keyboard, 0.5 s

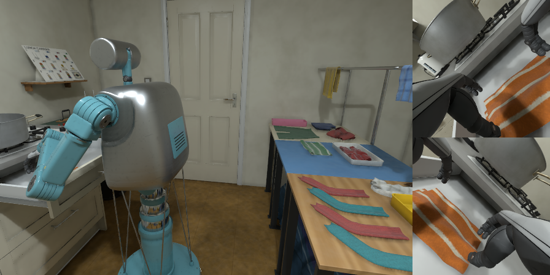R -736 469 1146, 2 100 -1, -98 2 18, 44, tips 15 17 124, 21 76 126, 4 76 125. L -787 464 970, -12 99 2, 98 12 -18, 83, tips 16 2 124, 21 -96 125, 4 -96 126. Base. Camera 1322, 0 29 96, 100 0 0

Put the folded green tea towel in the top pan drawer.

R> a3 r10 w4 index 0 1 0 middle 0 1 0 L> a2 r11 w4 l1 x18 thumb 0 -13 0 index 0 9 0 middle 0 10 0
